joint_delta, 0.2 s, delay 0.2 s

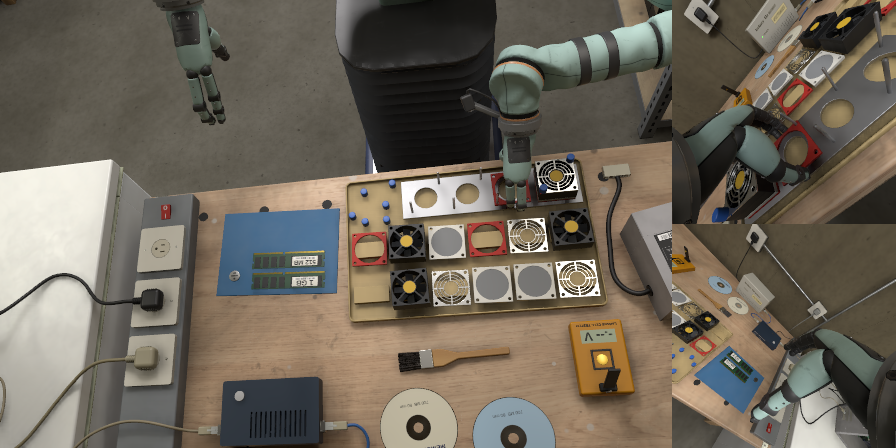R joints 121 86 -70 114 -118 108 -158, 446 -232 1245, 0 0 -100, 100 0 0, 81, tips 13 -10 103, 18 89 104, 3 90 105. L joints 60 60 -61 129 67 -103 116, 458 160 904, 2 -1 -100, -100 -5 -2, 54, tips 13 -5 104, 18 -72 105, 3 -72 105. Torso joints 238. Camera 932 75 1900, -38 -20 -90, -3 98 -20

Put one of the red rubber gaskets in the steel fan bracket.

L501501500501501500500501t500501500i500499500m500499500
